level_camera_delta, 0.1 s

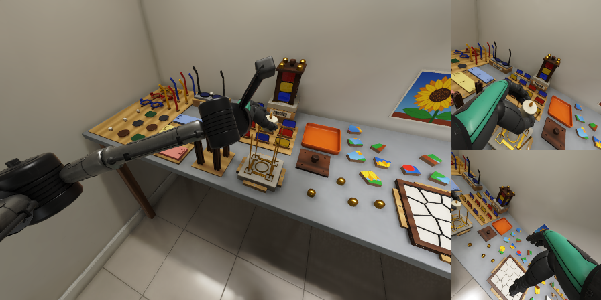R 410 44 188, 0 100 1, 16 -1 99, 96, tips 15 -12 123, 21 106 124, 4 106 125, -13 107 122, -28 104 102. L 104 261 386, 75 60 29, 35 1 -93, 31, tips 15 -24 124, 24 -70 125, 6 -70 125, -15 -109 110, -21 -41 53. Base. Head 9 33. Camera 462, -2 68 73, 100 3 0

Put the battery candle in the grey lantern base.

R500500500 L500500500500500500485t501492499i499504500m500503499r500497499l500500500 B500500500
